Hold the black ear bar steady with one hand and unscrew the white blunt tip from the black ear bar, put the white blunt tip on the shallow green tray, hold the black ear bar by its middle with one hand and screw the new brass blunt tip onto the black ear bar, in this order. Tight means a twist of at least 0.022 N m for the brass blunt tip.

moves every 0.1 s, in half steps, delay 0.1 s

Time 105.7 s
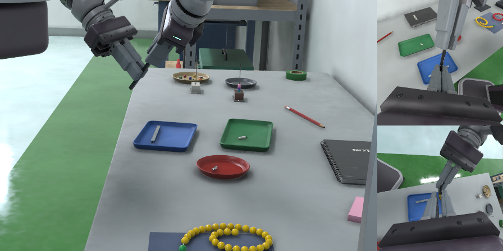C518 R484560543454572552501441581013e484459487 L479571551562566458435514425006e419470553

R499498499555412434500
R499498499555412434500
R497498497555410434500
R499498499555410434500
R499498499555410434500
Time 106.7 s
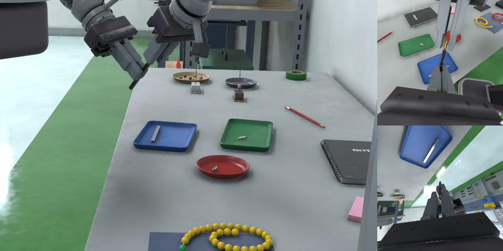C518 R484560543454572552428505431013e478466481 L479571551562566458435514425006e419470553

hold
hold
hold
R497498500500500500487
hold
R499498499
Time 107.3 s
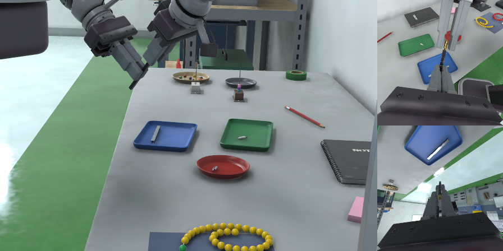C518 R484560543454572553435514425005e478466480 L479571551562566458435514425006e419470553

hold
R499498499487520515500
R499498499466554539500
R499498499451578558500
R499498499446588564500
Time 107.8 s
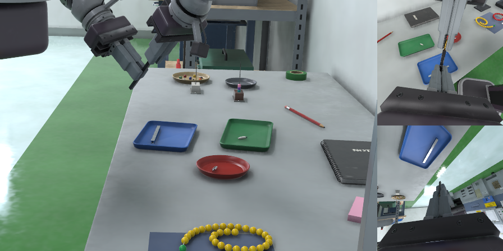C518 R484560543454572552418490443005e478465481 L479571551562566458435514425006e419470553

R499500499446588564500
R499498499445588566500
R499498499445588566500
R499498499443588564500
R499498499446588564500
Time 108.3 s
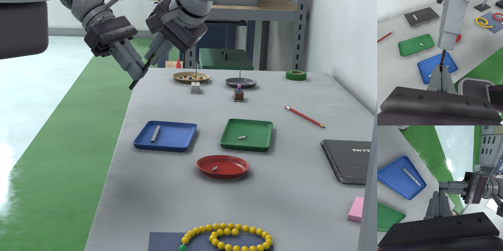C518 R484560543454572552432434531005e482462484 L479571551562566458435514425006e419470553

R499498499446588564500
R499498499445590566500
R497498497445588566500
R497498497445590566500
R499498499445588566500
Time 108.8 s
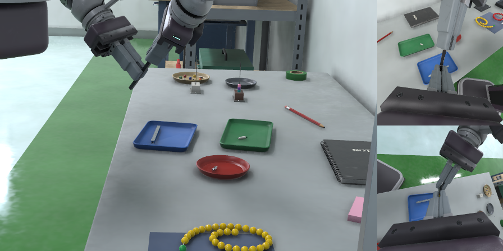C518 R484560543454572552521452585005e484459487 L479571551562566458435514425006e419470553

R499498499445588566500
R499498499445590566500
R499498499444590563500
R499498499444588563500
R499498499446588564500
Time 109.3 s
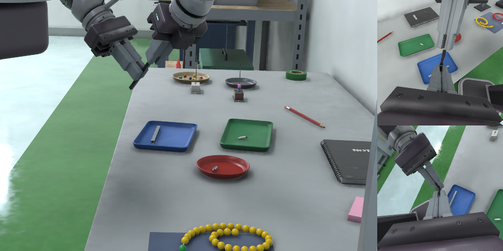C518 R484560543454572552587524543005e487457489 L479571551562566458435514425006e419470553

R499498499446588564500
R499498499445590566500
R499498499445588566500
R499498499445590566500
R499498499443590564500
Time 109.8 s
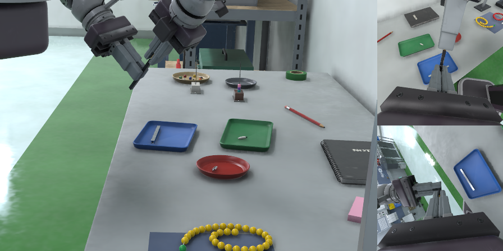C518 R484560543454571552555570454005e489456491 L479571551562566458435514425006e419470553

R499498499444588563500
R499498499444588563500
R499498499456570552500
R499498499477536525500
R499498499493510507500
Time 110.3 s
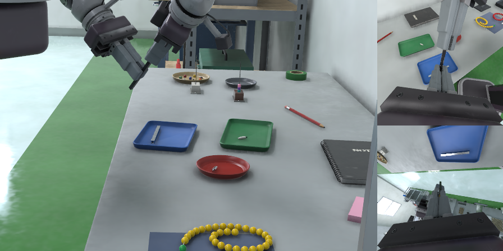C518 R484560543454572553473545415005e490455492 L479571551562566458435514425006e419470553

hold
hold
R499498499501500499510
R499498499500500500508
R499498499500500500500
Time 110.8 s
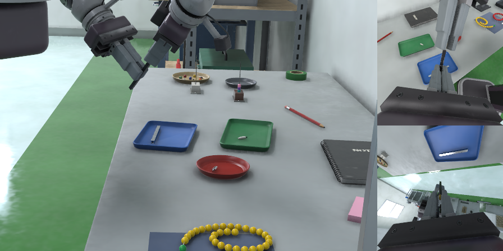C518 R484560543454572552471544415015e490455492 L479571551562566458435514425006e419470553

hold
R499498499513480485500
R497498497534446461500
R499498499549422442500
R499498499554412436500
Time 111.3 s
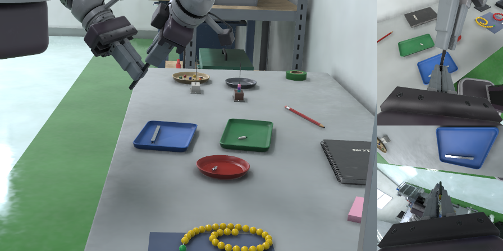C518 R484560543454572552501559420013e490455492 L479571551562566458435514425006e419470553

R497498500555410434500
R497498497557410436500
R499498499557412436500
R499498499557412436500
R499498499555412434500
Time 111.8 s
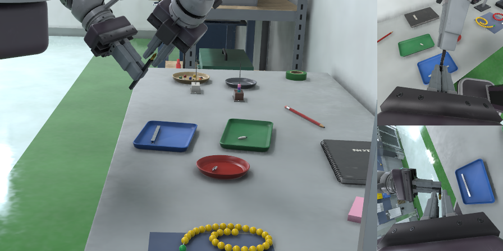C518 R484560543454572552580559490013e488456490 L479571551562566458435514425006e419470553

R499498499555412434500
R499498499555410434500
R499498499555410434500
R499498499556412437500
R499498499557412436500
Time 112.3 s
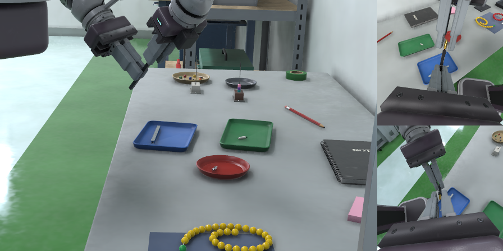C518 R484560543455572552570493571013e486458489 L479571551562566458435514425006e419470553

R499498499555410434500
R499498499555410434500
R497498497554412436500
R497498497555412434500
R497498500555412434500
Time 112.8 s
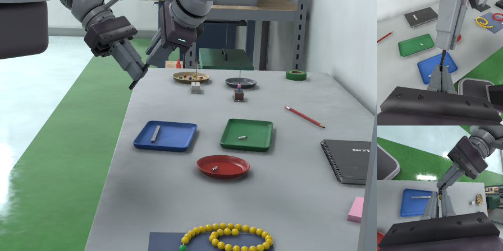C518 R484560543454572552482435574013e484460486 L479571551562566458435514425006e419470553

R497500500555410434500
R499498499555410434500
R499498499555410434500
R499498499555410434500
R499498499555410434500
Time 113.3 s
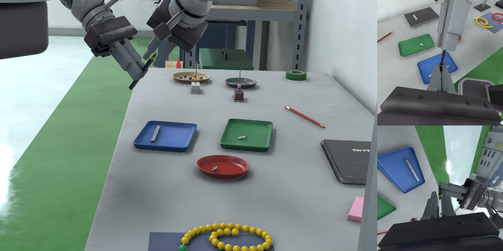C518 R484560543454572552414450494013e481463484 L479571551562566458435514425006e419470553

R499498499555412434500
R499498499557412436500
R499498499545430449500
R499498499521464473500
R499498499
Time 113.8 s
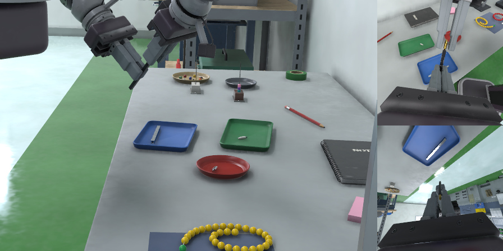C518 R484560543454572552434512426013e478466481 L479571551562566458435514425006e419470553

hold
hold
R499498499501502501487
hold
R499498499500500500500
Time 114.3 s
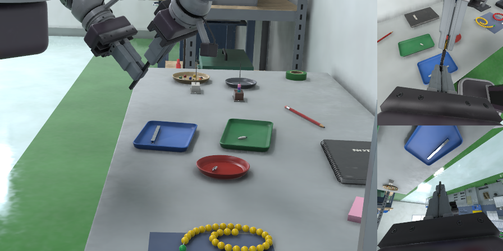C518 R484560543454572553435513425006e478466481 L479571551562566458435514425006e419470553

hold
R499498499488518513500
R499498499467554537500
R499498499451580558500
R499498499446588564500
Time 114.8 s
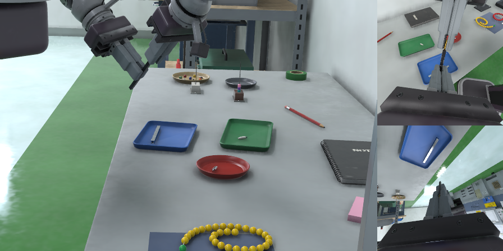C518 R484560543454572552423497436005e479465481 L479571551562566458435514425006e419470553

R499498499445588566500
R499498499445588566500
R499498499445588566500
R499498499445590566500
R499498499445590566500
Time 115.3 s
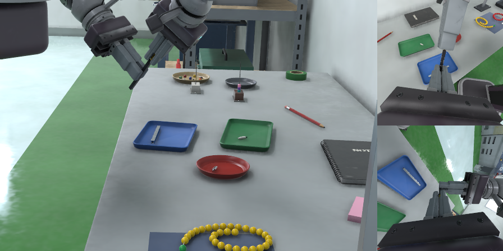C518 R484560543454572552426437522005e482462484 L479571551562566458435514425006e419470553

R497498497445590566500
R497498497446588564500
R499498499446588564500
R499498499445588566500
R499498499445590566500
